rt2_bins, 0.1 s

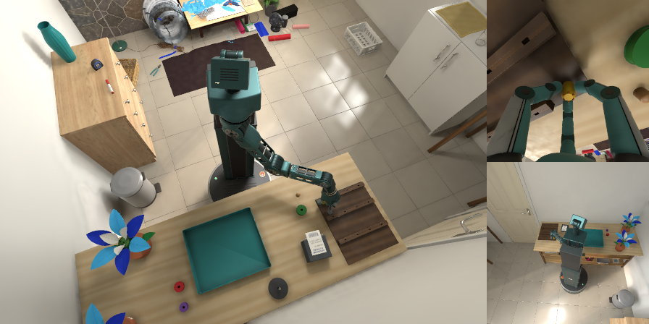R 334 464 33, 0 0 -100, -72 -69 0, 25, tips 0 -20 152, 18 11 152, -18 11 152. Base. Camera 682 -18 1478, -40 3 -92, 9 100 -1

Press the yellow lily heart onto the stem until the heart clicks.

0 128 128 128 128 128 128 219 128 129 126 126 127 126 130 127 126 128 128 128
